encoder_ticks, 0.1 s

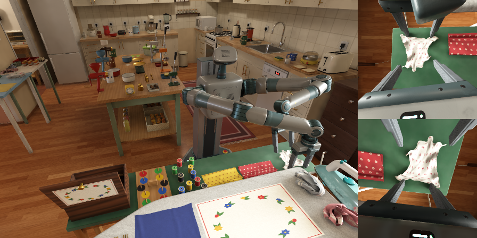R joints 101 -16 -109 44 -67 82 -118, 680 176 813, 1 0 -100, 8 100 0, 85. L joints 110 43 -107 130 77 -79 94, 551 189 839, 36 3 -93, 9 -100 1, 112. Torso joints 524. Base. Camera 1226 -654 1633, -81 23 -54, 29 96 -3
3195,1864,807,2551,1284,2984,704,85,3296,2533,834,3527,2928,1152,3116,112,524,0,0,2048

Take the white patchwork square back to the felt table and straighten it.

3189,1866,804,2556,1280,2974,707,85,3295,2529,834,3513,2924,1139,3151,117,524,0,0,2048
